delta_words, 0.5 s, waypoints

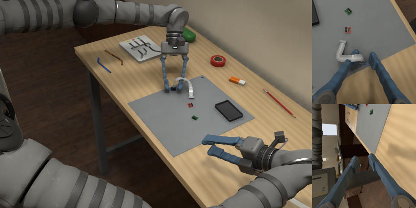R 170 701 637, -66 41 63, 45 89 -11, 26. L 84 779 996, 0 81 -59, -100 0 1, 28. Camera 799, 2 66 75, 100 -3 0

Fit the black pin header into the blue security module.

R right 0 tipaway 0 L left 1 up 3 away 20 tipright 4
